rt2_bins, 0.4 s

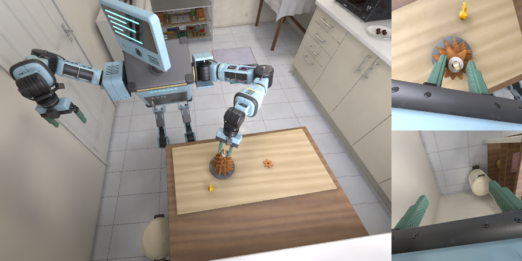R 392 -407 1152, 0 0 -100, 0 100 0, 110. L 557 259 948, 30 -22 -93, -59 -81 0, 37. Base. Camera 973 90 1769, -57 5 -82, 16 99 -5

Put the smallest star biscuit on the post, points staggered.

0 128 128 128 128 128 128 0 112 146 145 128 128 128 145 128 128 128
